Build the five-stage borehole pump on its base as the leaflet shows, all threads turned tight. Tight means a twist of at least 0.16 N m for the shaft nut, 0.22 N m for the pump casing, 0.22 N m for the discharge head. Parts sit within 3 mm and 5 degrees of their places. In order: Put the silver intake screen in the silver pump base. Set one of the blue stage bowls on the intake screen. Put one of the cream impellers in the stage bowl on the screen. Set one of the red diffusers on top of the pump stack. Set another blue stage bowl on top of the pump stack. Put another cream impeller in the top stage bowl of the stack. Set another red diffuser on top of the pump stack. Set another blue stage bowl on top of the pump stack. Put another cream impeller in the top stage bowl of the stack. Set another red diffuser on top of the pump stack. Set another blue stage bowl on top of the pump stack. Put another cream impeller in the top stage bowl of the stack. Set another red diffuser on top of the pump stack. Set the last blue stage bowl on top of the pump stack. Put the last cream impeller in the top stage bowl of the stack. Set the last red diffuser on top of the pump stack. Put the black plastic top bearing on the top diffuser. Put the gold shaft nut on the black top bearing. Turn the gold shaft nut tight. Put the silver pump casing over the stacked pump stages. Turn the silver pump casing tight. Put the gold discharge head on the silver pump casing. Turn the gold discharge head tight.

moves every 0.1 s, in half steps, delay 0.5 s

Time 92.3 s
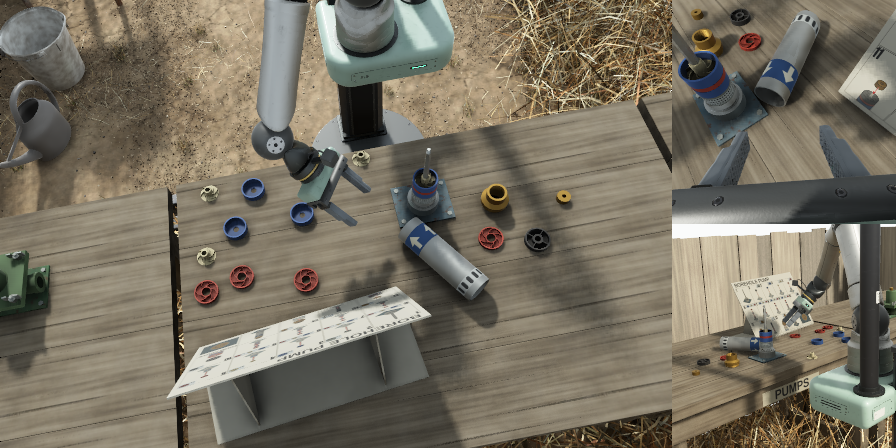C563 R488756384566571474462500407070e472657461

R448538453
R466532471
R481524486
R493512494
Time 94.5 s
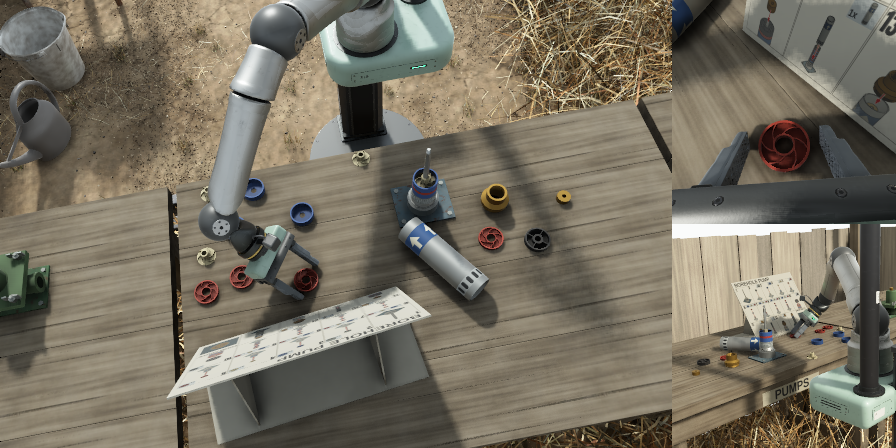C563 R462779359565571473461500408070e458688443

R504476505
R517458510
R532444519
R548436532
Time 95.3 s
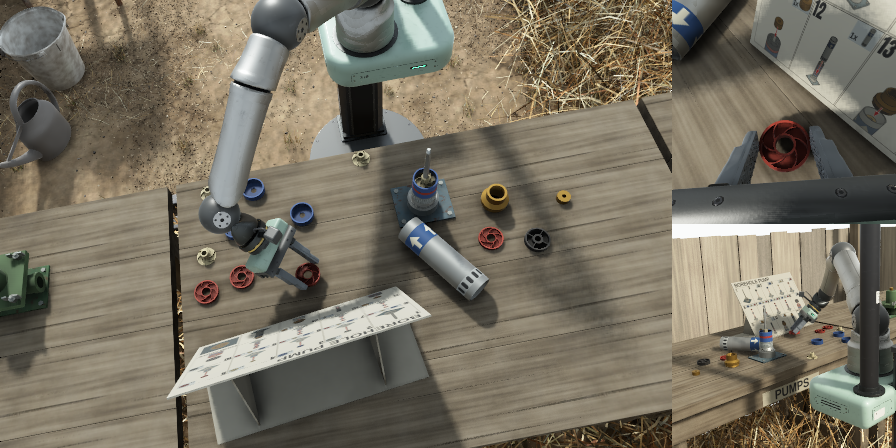C563 R466770361565571472461500408051e461680446

R558430541
R557426539500498500500
R555424538500498500500
R557426537
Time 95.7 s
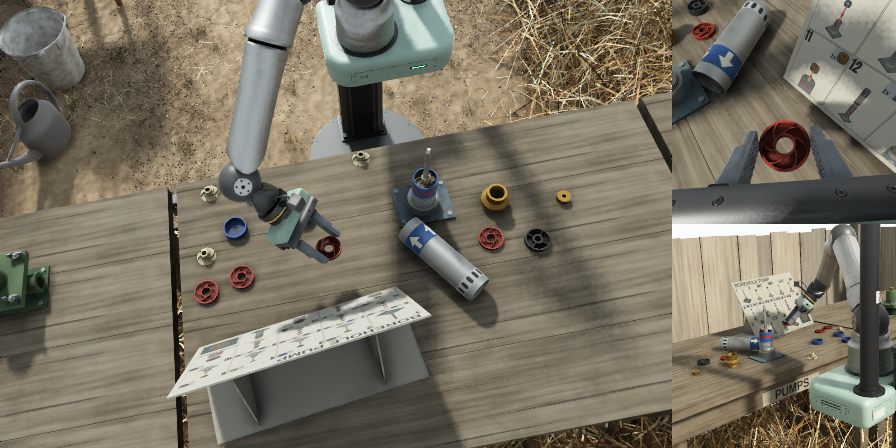C563 R480756371565571472461500408051e470663456

R560430540
R569440545500498500500
R573450550
R578462552
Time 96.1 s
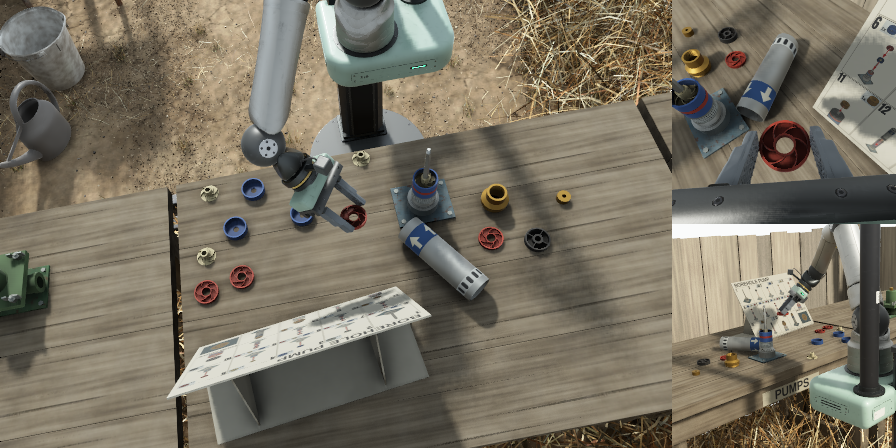C563 R493740379565571473462500408051e478650468

R578472552502498499500
R573482550
R563492543
R543500530
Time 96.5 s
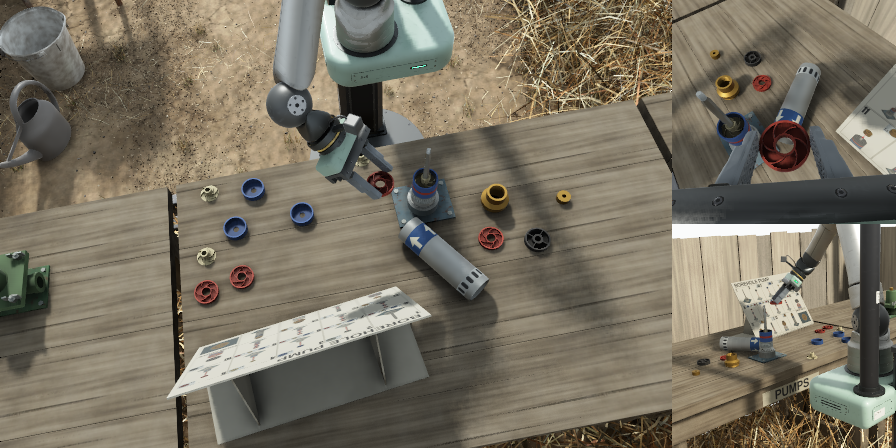C563 R507727389565571473463500407051e487641482

R527504517
R512504508
hold
hold
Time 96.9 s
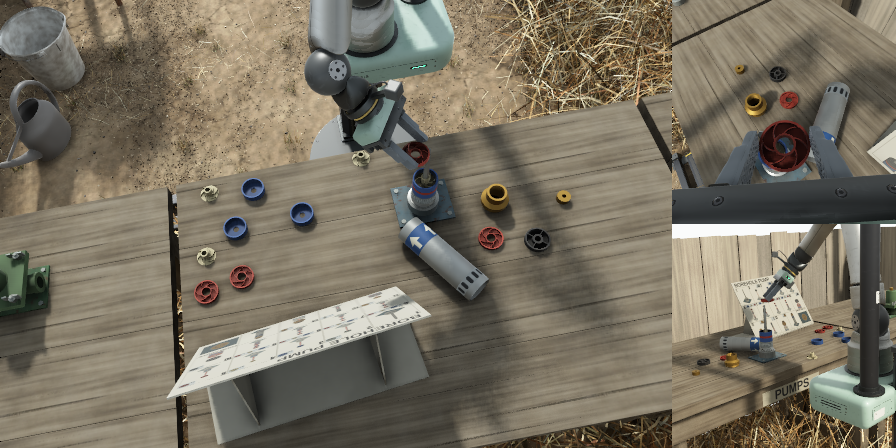C563 R523723400566571474463500407051e493636493

hold
R498510501
R498522501
R500526500
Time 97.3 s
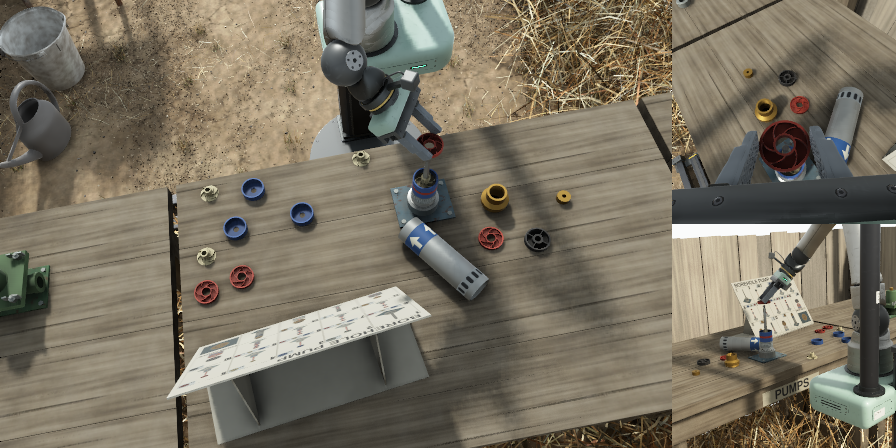C563 R527723402566571475463501407051e494635495

R500528500
R499534498
R499542498
R500558500
R500570500
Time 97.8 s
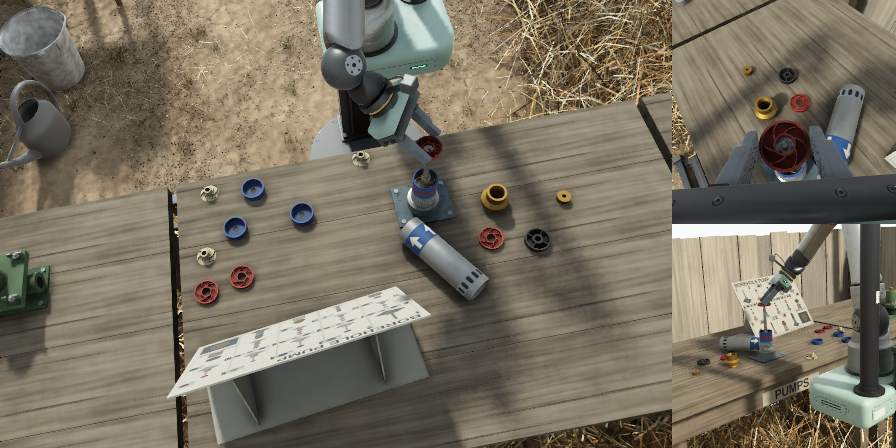C563 R527727402566571475463501407051e493636493

R500566500
R500554500
R500538500
R500524500
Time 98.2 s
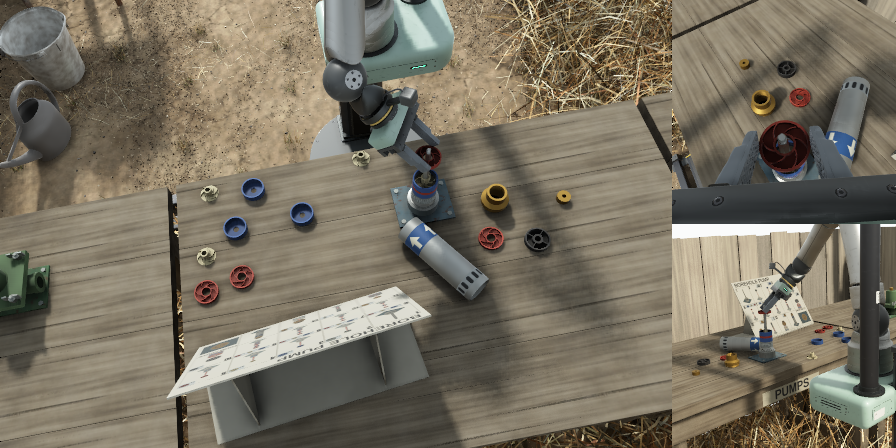C563 R527737402566571475464501407051e492638487

R501516502
R500514500
R500508500
hold
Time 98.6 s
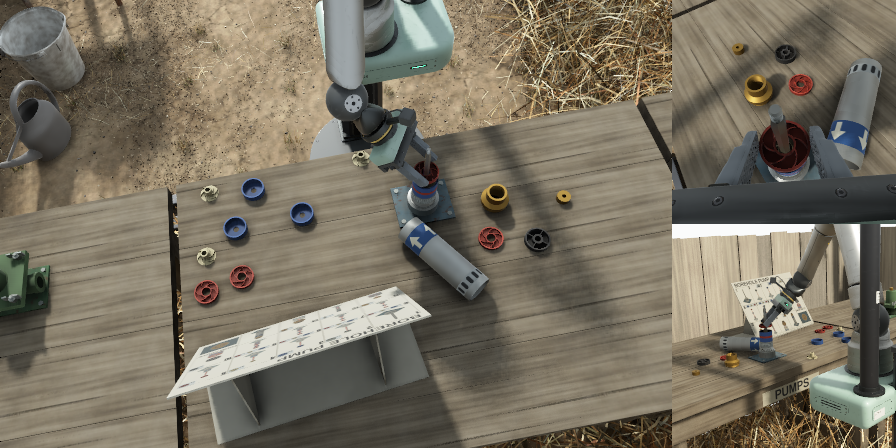C563 R527749402566571475463501407051e490641479

hold
hold
R500500500500500500519
hold
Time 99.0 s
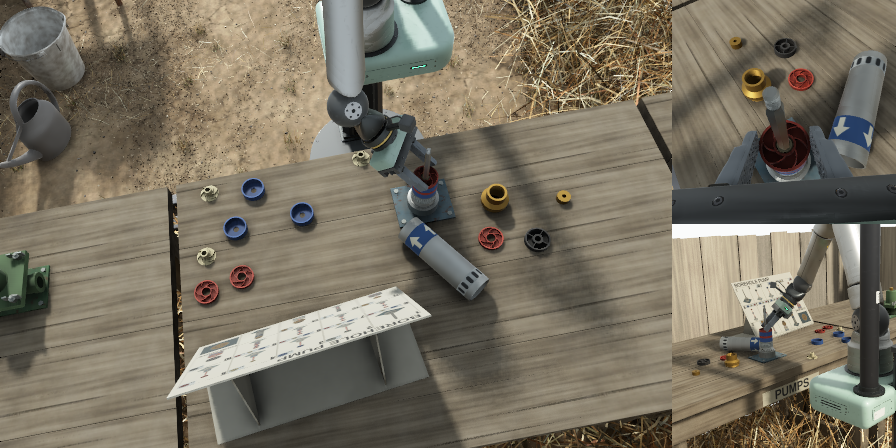C563 R527751402566571474463500407051e490642477

hold
hold
R494500500
R483498505
R461496510
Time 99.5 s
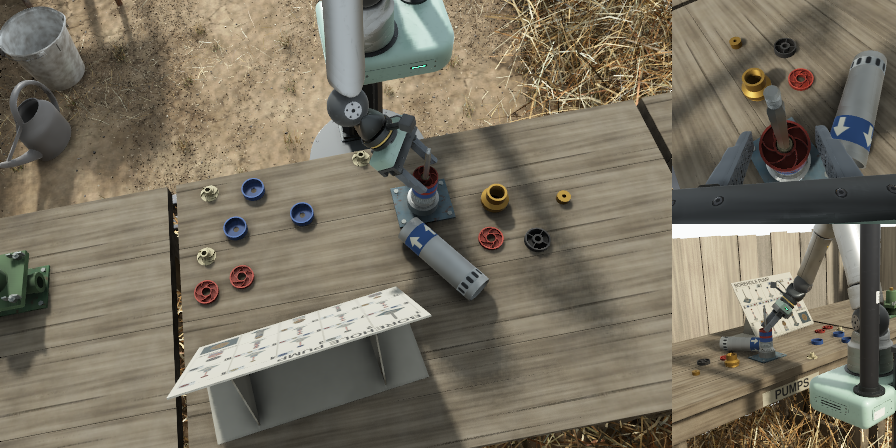C563 R527751402566571474463500407070e490642478

R436494514
R415502510
R404512503
R398522495
R398528489500502500500
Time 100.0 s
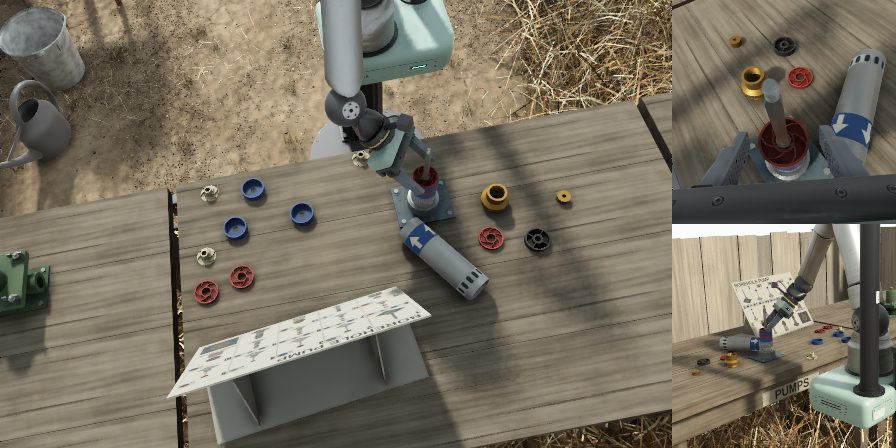C563 R524751403566571474463500407070e489642479

R399532486
R398534484500504500500
R400536483
R402536484
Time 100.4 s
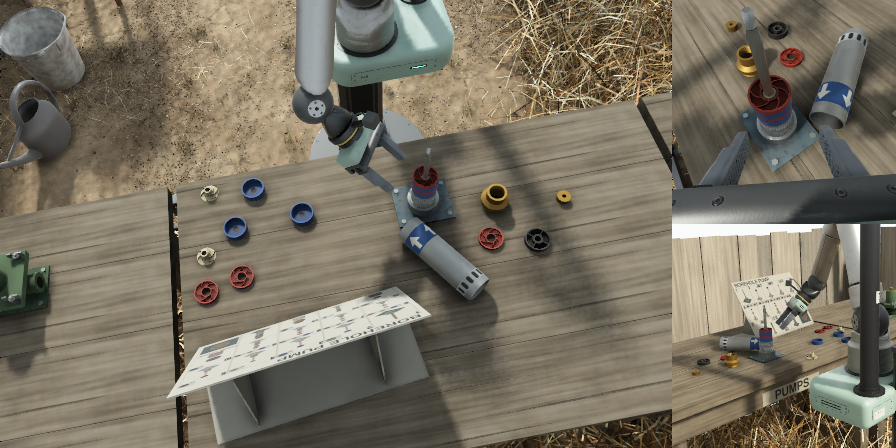C563 R505752404566571474463500407070e482644477

R407538485
R414538486500502500500
R437536490
R463528494
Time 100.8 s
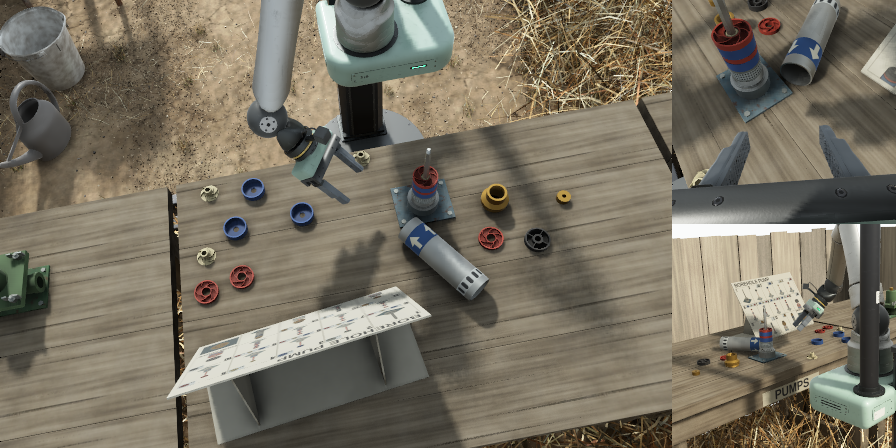C563 R482759401565571473461500408070e471651469

R483518496
R496508500
hold
hold
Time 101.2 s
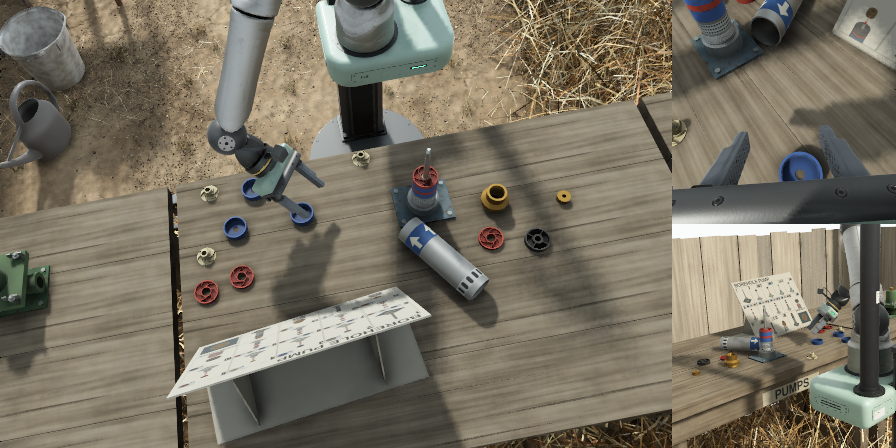C563 R463768398565571473461501408070e461661463

hold
R500518500
R500534500
R500536500
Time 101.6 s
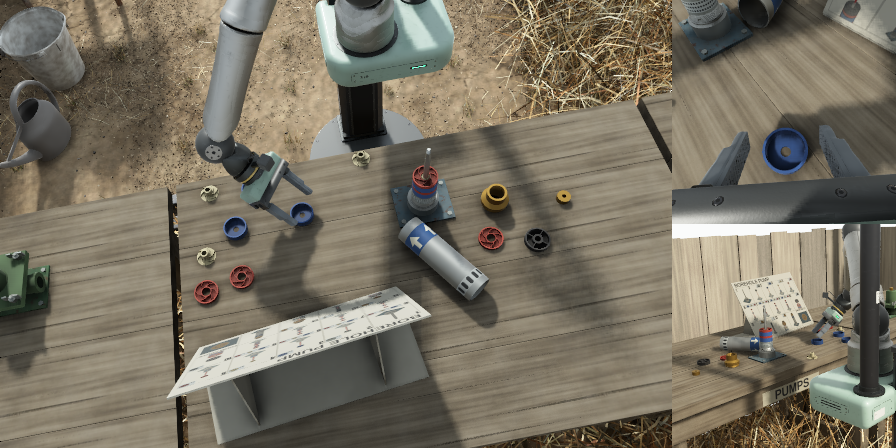C563 R459771398565571472461500408070e459662461

R501526502
R500516500
R500506500
hold
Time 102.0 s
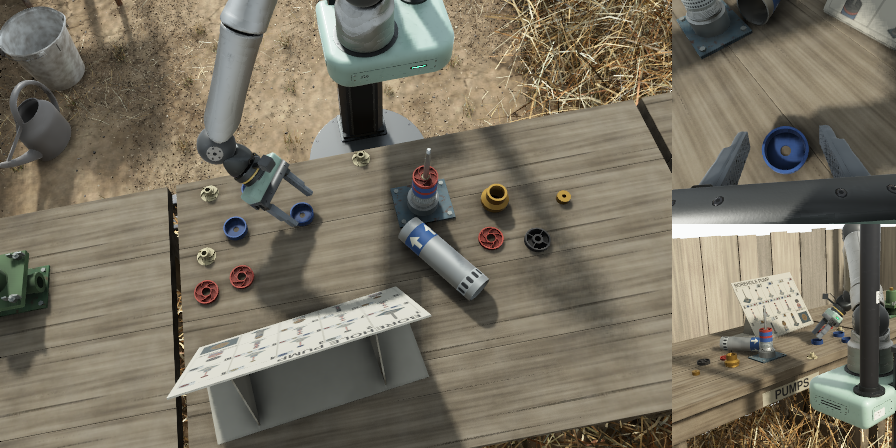C563 R459775398565571472461500408070e458665460

hold
R500500500500500500464
hold
hold
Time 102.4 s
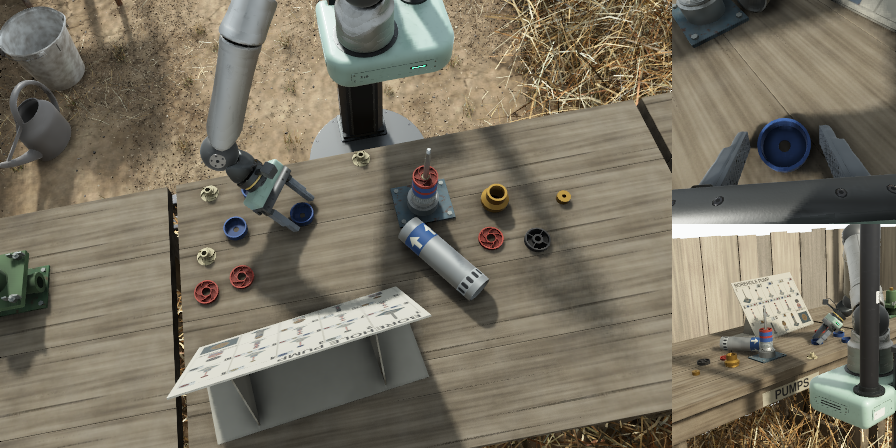C563 R460778398565571472461500408070e457667459

hold
R500498500
R502488499
R506474500
R522456501
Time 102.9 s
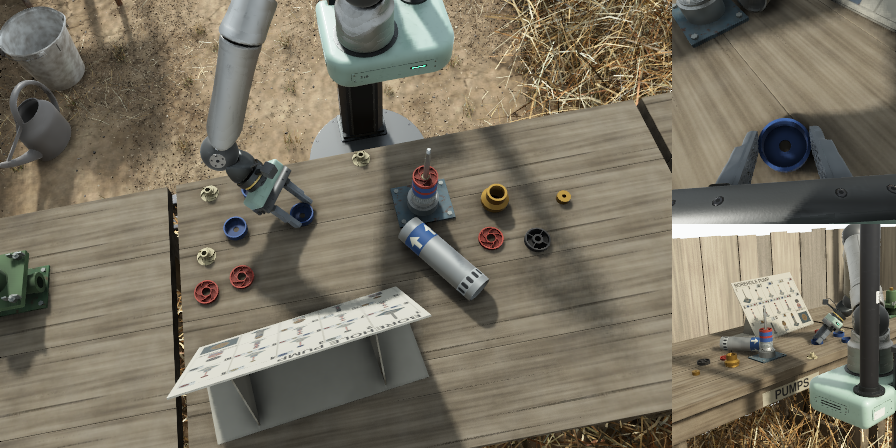C563 R460778398565571472461500408050e457667459

R541442505
R562436504
R576436505
R582434505500498500500
R578430504
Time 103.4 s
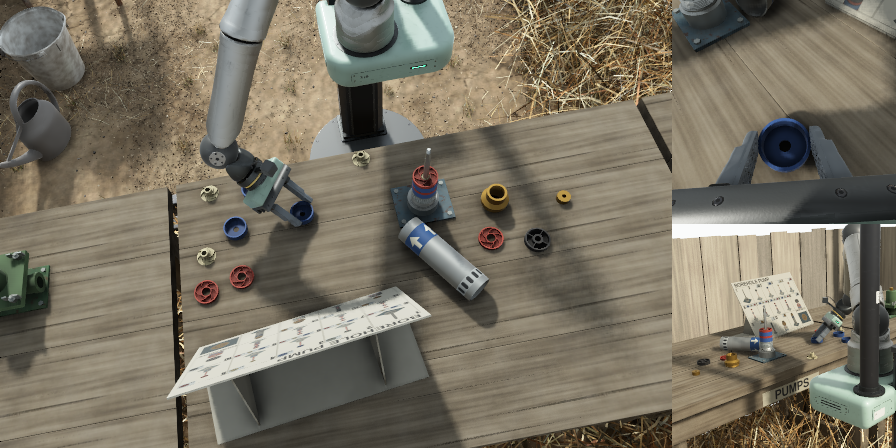C563 R461774398565571472460500408050e460663461

R569422504500498500500
R560416503
R557412502
R558414504
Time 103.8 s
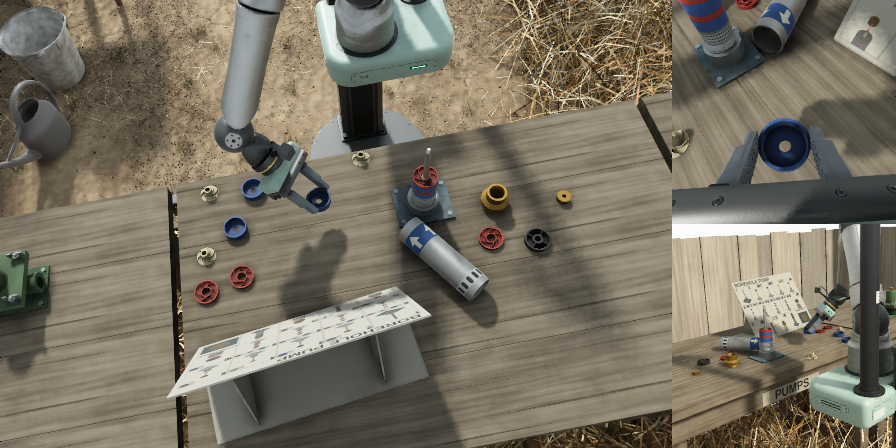C563 R475760399565571472461500408050e471651469

R567422504500498500500
R576432505
R587446507499498498500
R594460506499498498500
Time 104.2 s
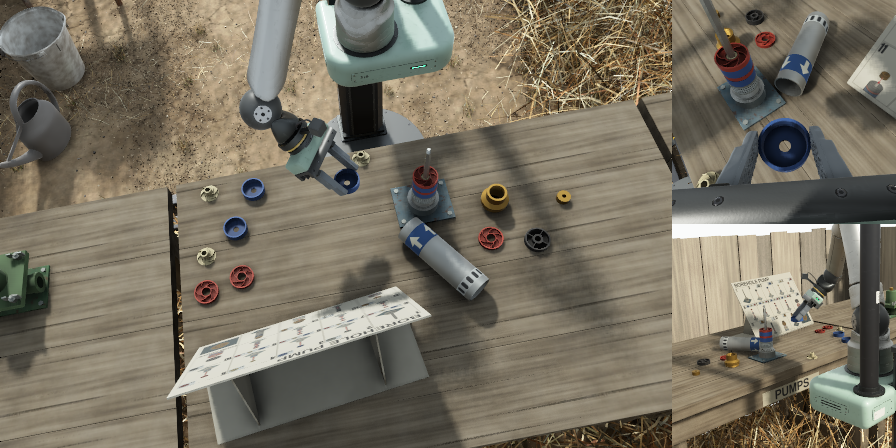C563 R489743400565571473461500408050e482642480

R591476505
R580488505
R556498505
R531504502
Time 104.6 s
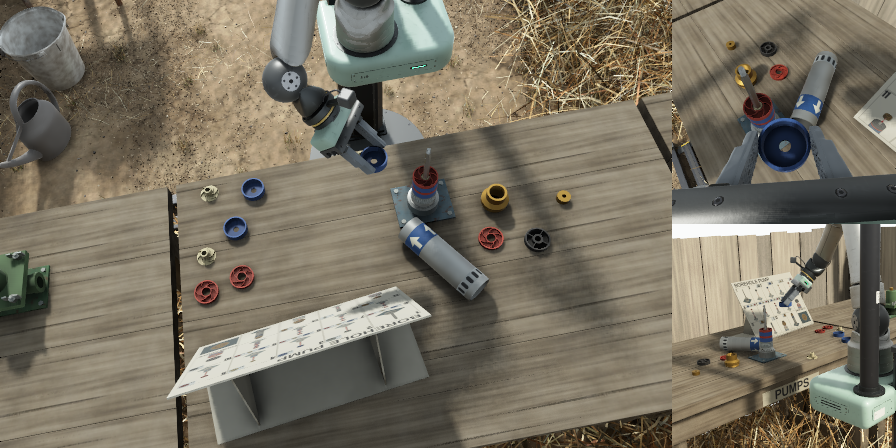C563 R505727401565571473462500407050e490637491

R513504501
hold
R500500500
hold
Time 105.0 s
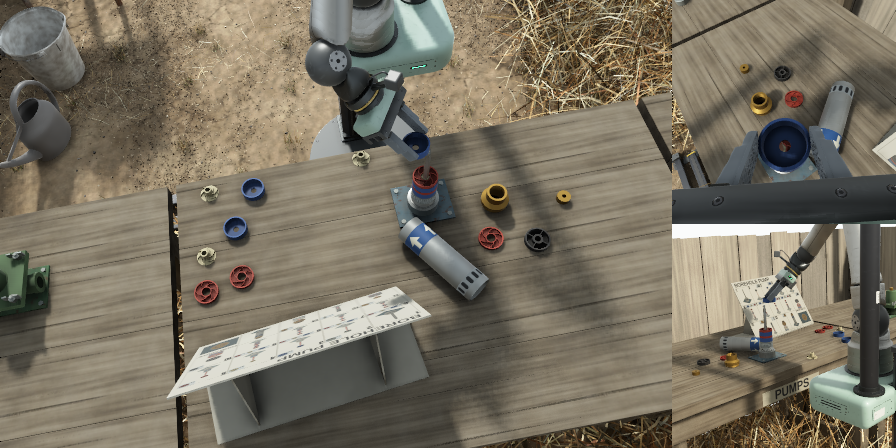C563 R524722402566571474463500407050e494635495

R500502500
R500510500
R500520500
R500526500
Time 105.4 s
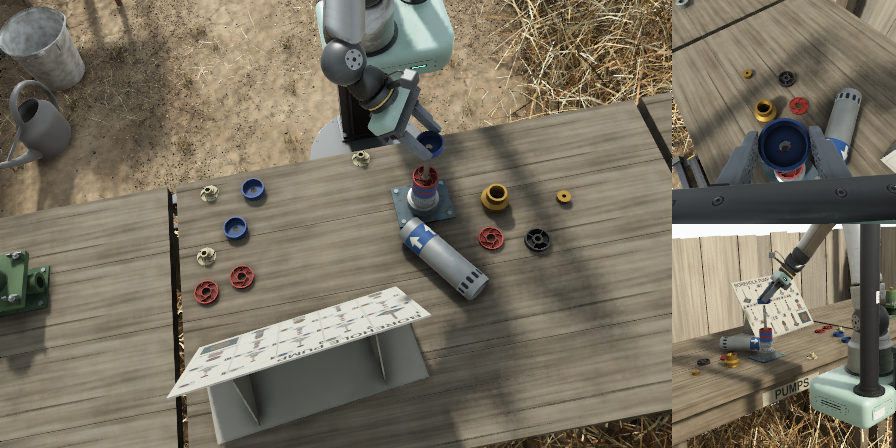C563 R527723402566571474463500407050e494635495

R498528501
R498532501
R500540500
R500556500
R499568498
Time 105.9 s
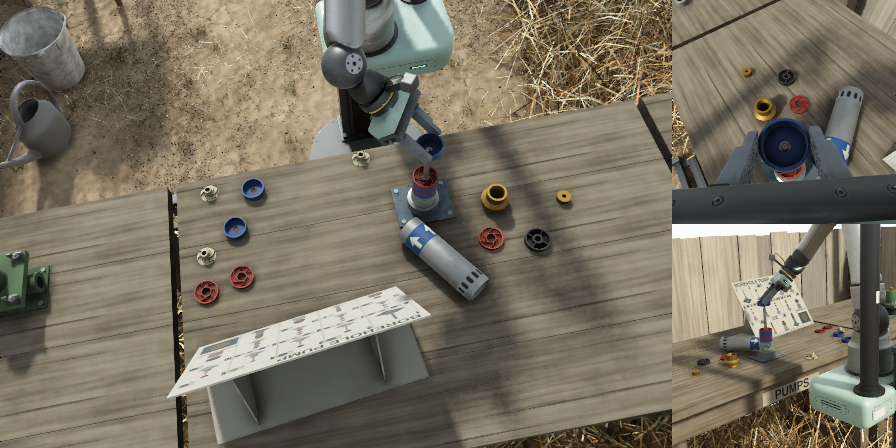C563 R527726402566571474463500407050e494636493

R500568500
R500556500
R500538500
R500522500e489508485
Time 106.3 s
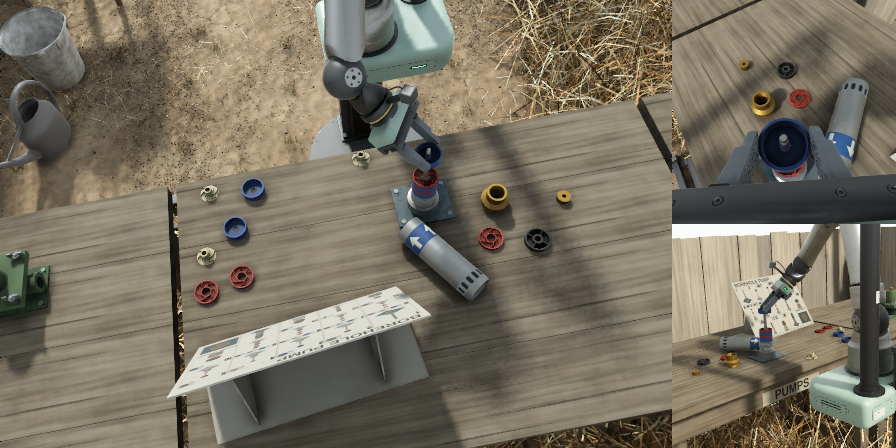C563 R527736402566571474463500407050e493638488

R500510500
hold
hold
R500500500
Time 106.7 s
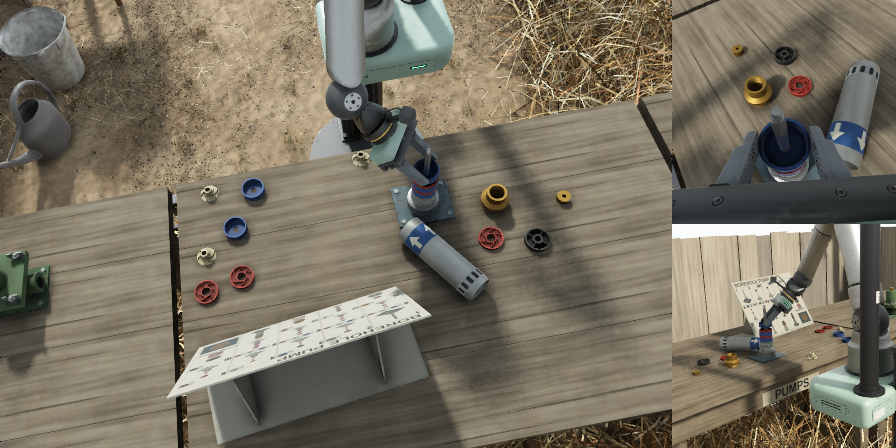C563 R527748402566571474463500407050e491641480

hold
hold
hold
R500500500500500500520
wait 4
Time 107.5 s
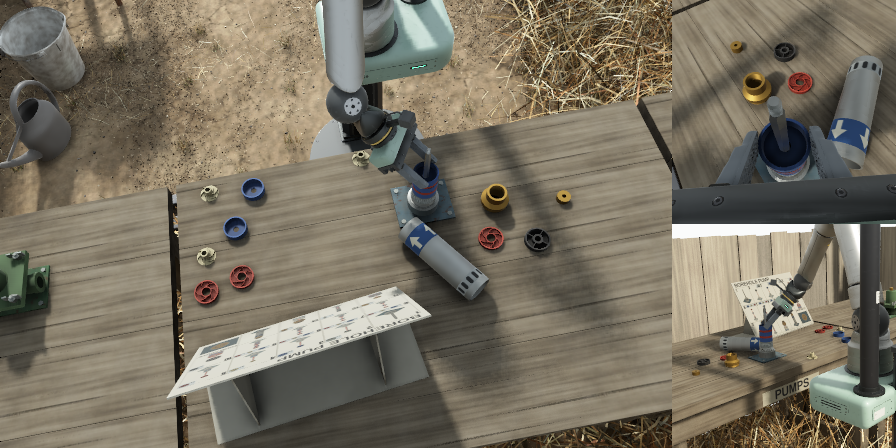C563 R527749402566571474463500407050e490641479

R493498503
R484498509
R466498518500498500500
R449498528500496500470
R435508542500496500500
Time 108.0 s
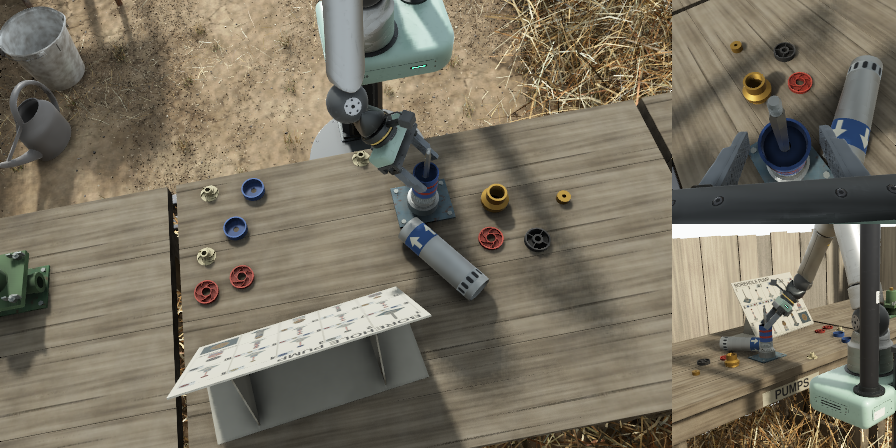C563 R526749402566571474463500407070e490641479

R432520555500494500500
R435532562500492500500
R441542566501490502500
R445548566503488501500
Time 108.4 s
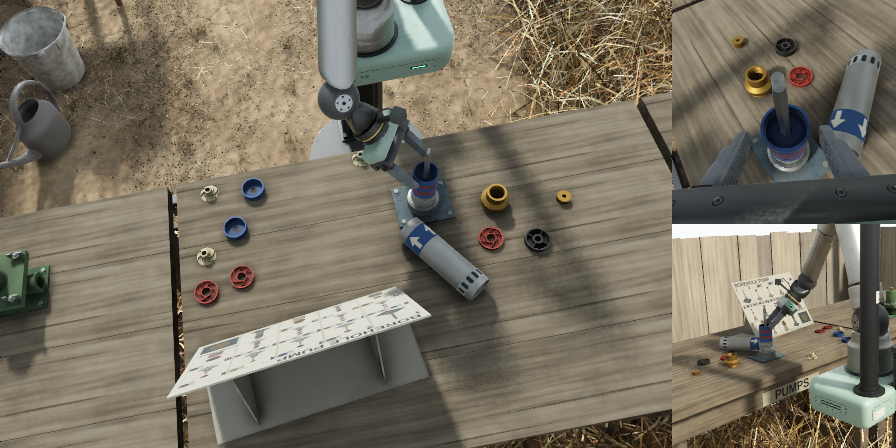C563 R519748406566570475464500407049e488640482

R447550565502488499500
R455550558500490500500
R464546548500492500500
R476538530
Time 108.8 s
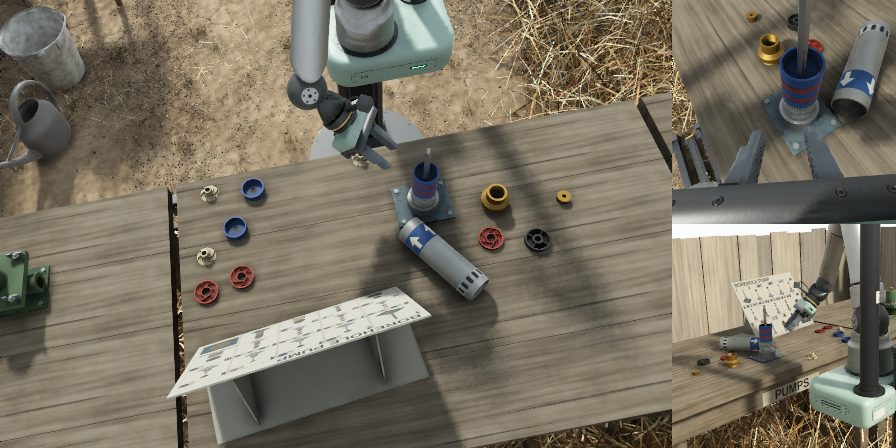C563 R505755419567571478470499405040e483641483

R486528514501498502500
R496516506501498502500
hold
hold
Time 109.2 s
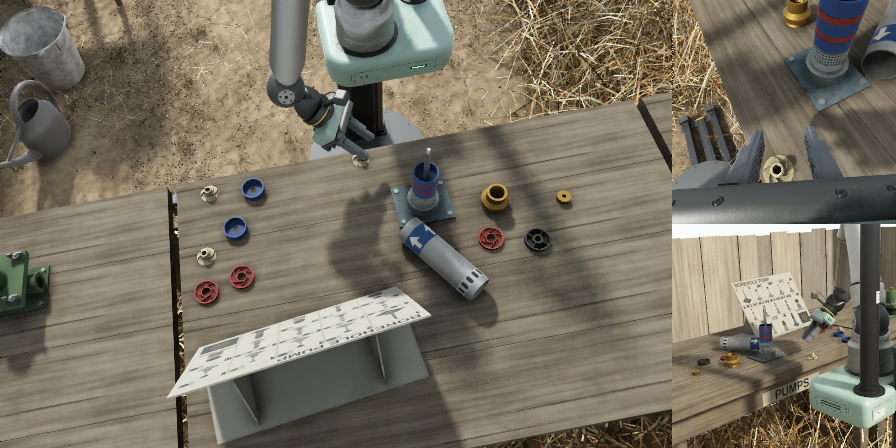C563 R495765432569570483477500403040e476644479

hold
R500518500500498500500
R500534500500496500500
R499536498
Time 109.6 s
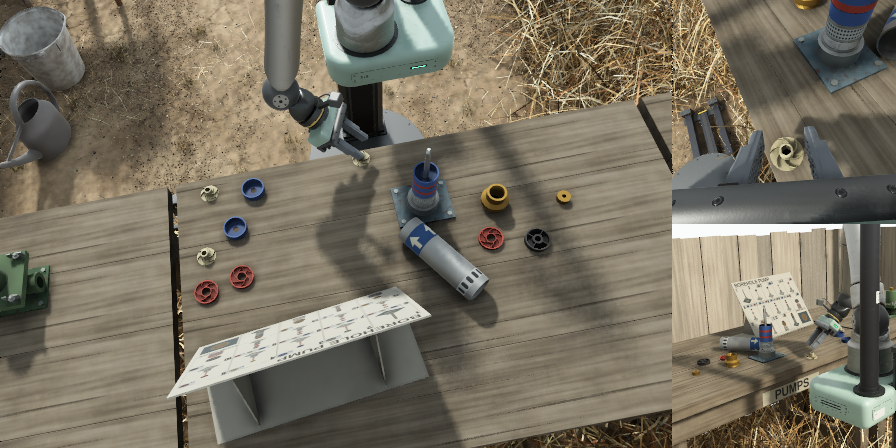C563 R494769434569571485478500402040e473646477

R500528500
R500514500
R500504500
hold
hold
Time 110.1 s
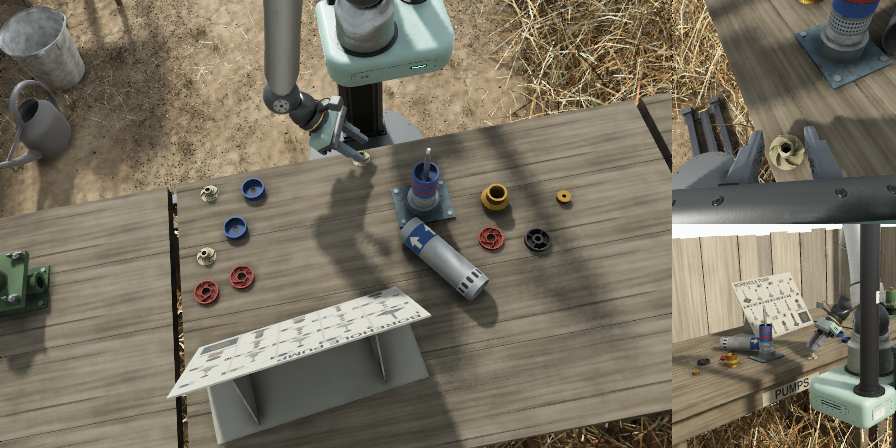C563 R494774434569571486480500402040e470650472

R500500500500500500460
hold
hold
hold
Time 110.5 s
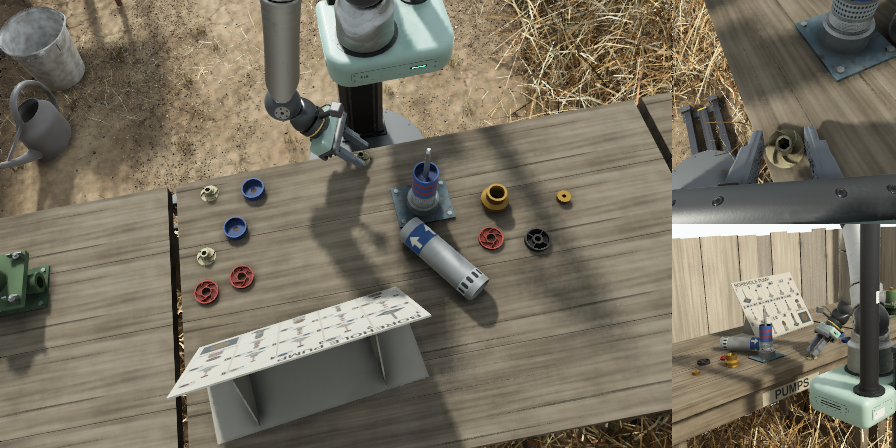C563 R494777434569571486480500402040e470651471

R500494500
R500482500
R505464496
R514444488500502500500
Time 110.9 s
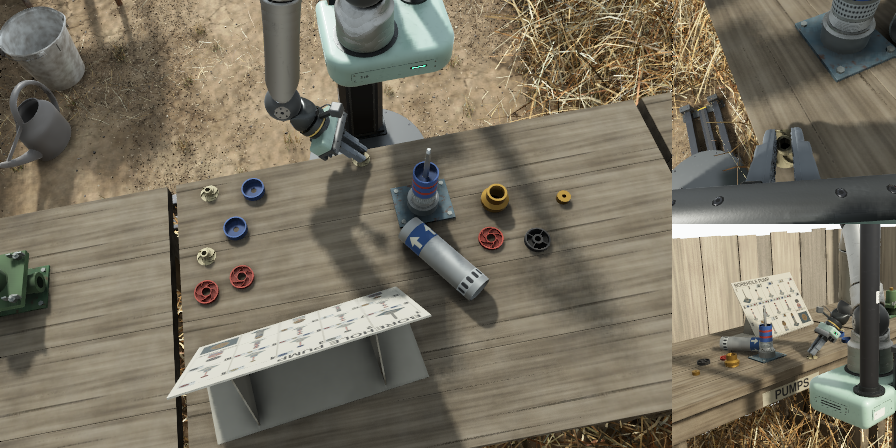C563 R494777434569571486480500402014e470651471

R525428477500506500500
R534418468500508500500
R538414462500508500500
R539412464499506498500
R537410465499506498500
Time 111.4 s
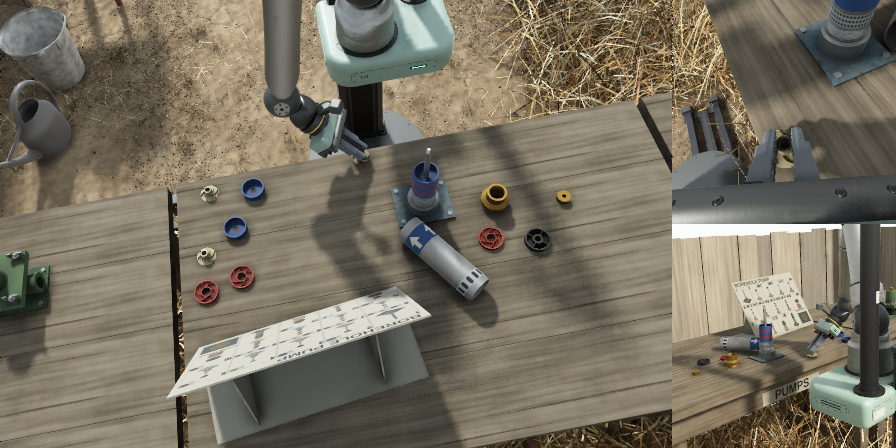C563 R494771433569571486479500402014e474646476

R535410466500508500500
R535410466500508500500
R537412465499506498500
R545420457499506498500
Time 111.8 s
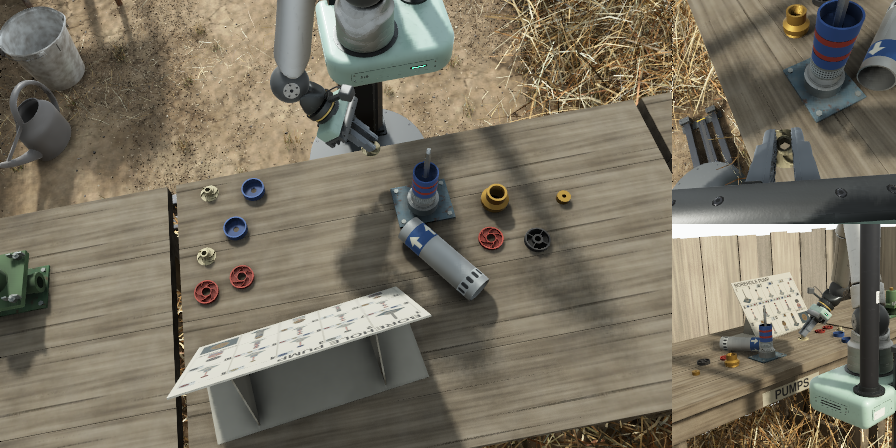C563 R502753426568571482474500403014e485638489

R553430450500506500500
R556448446500506500500
R556474446499506498500
R546496455
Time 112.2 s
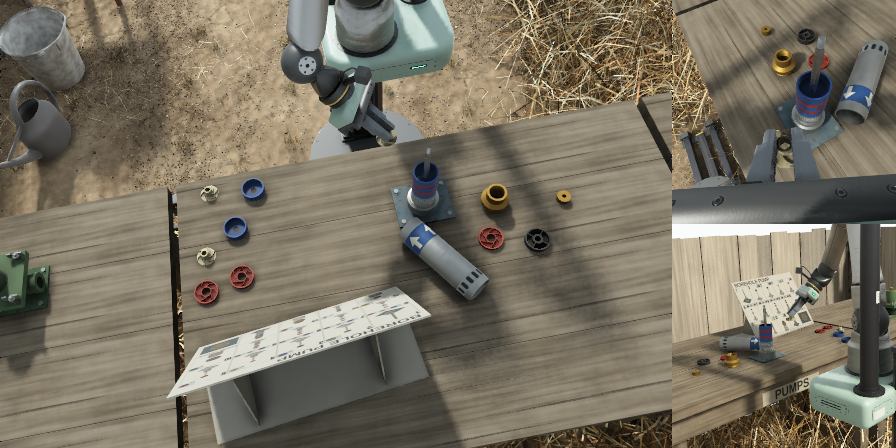C563 R510733418567571478469500405014e492634500

R529508471
R514510488
R505506496
hold
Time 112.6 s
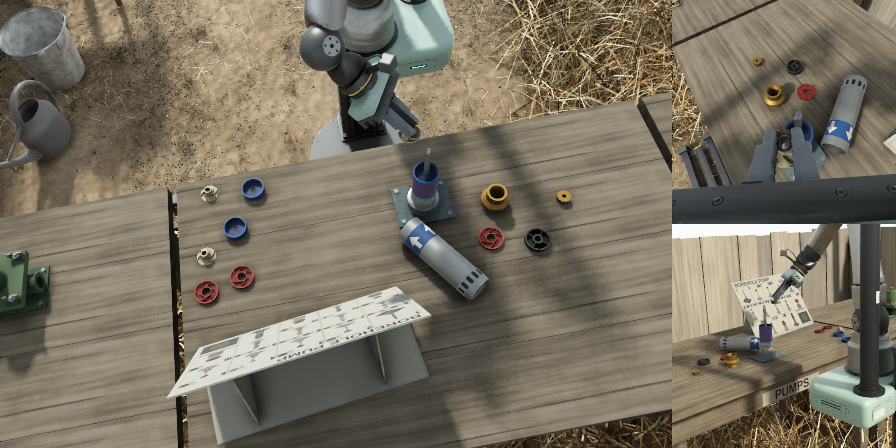C563 R521720407566571476465500406014e494634499

hold
hold
hold
hold
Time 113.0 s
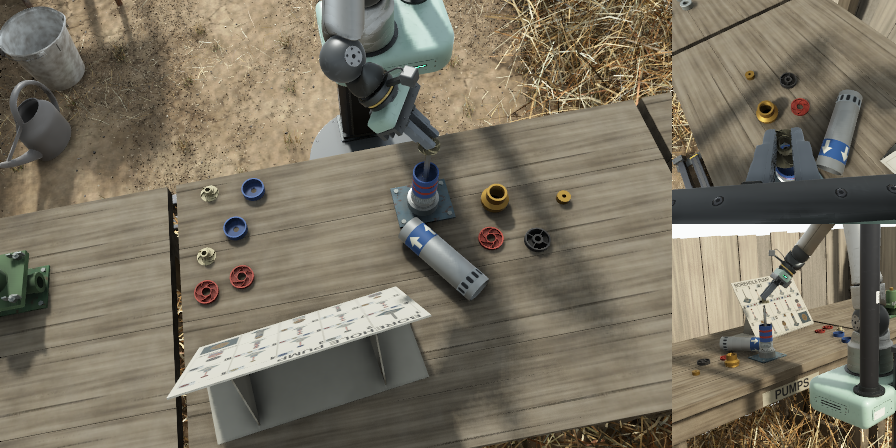C563 R527721402566571475464500407014e494635496

R498500501
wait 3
R500508500
R500518500
R500522500
R500522500
R500524500
R500528500
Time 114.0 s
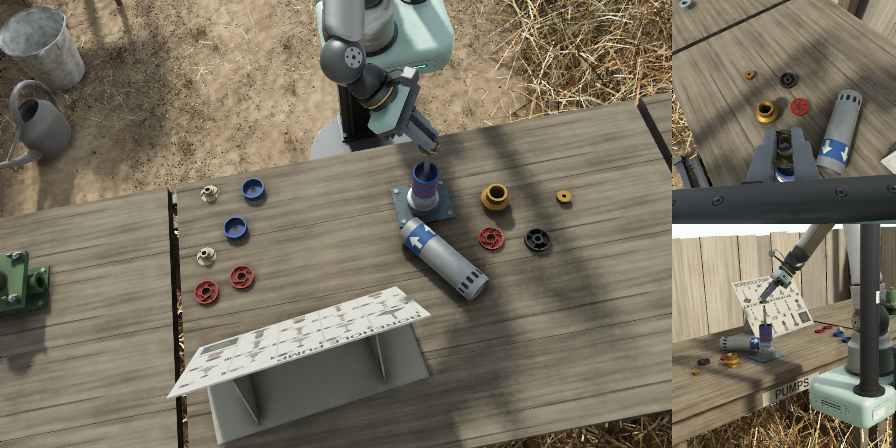C563 R527721402566571475464500407014e494635495

R500536500
R500546500
R500558500501502502500
R500564500
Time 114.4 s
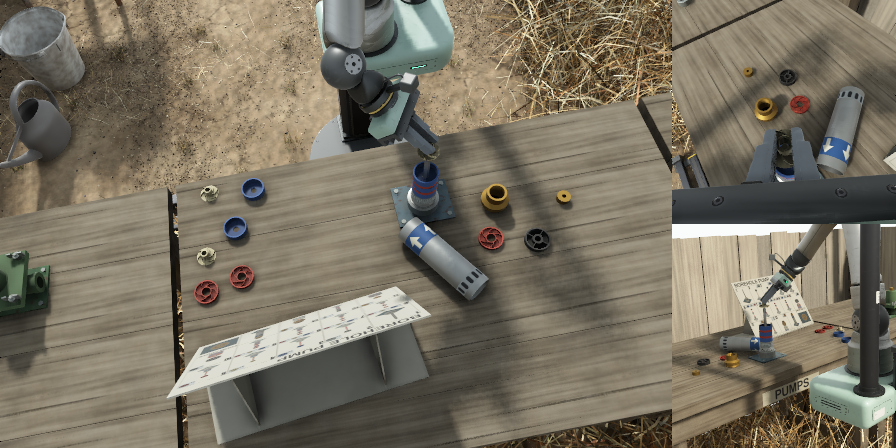C563 R527726402566571475464500407014e493636493

R498552501501500502500
R500560500
R500536500
R498526501
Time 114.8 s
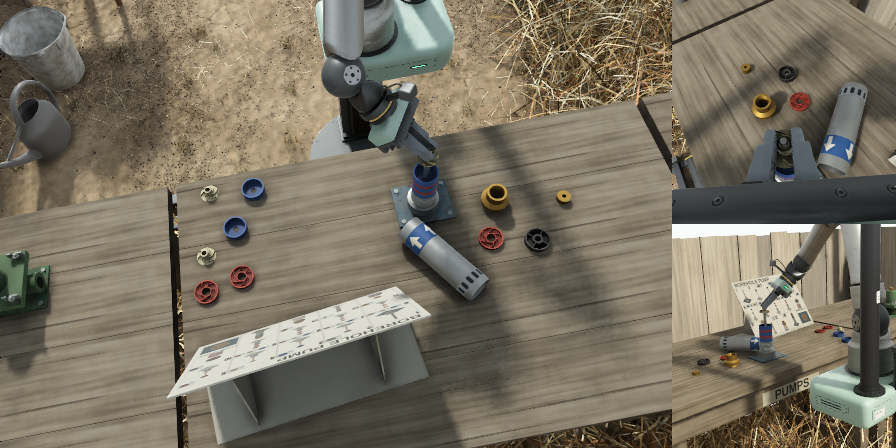C563 R527734402566570474464500407014e492638488

R500532500
R500520500
R498518501
hold
